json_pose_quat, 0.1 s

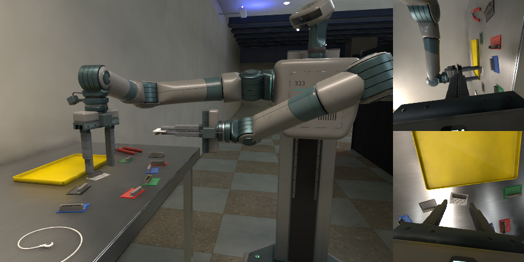R 546 -633 37, -1 0 -100, -98 20 1, 69. L 437 -467 134, 17 -98 0, 0 0 -100, 0. Camera 1214 -126 274, -94 -29 -17, -29 96 0
{"right": {"position": [0.546, -0.633, 0.037], "rotation": [0.001, 0.634, -0.773, -0.003], "gripper": 0.069}, "left": {"position": [0.437, -0.467, 0.134], "rotation": [0.061, -0.062, 0.705, -0.704], "gripper": 0.000}}

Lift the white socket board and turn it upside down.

{"right": {"position": [0.547, -0.633, 0.019], "gripper": 0.067}, "left": {"rotation": [0.061, -0.063, 0.705, -0.704]}}
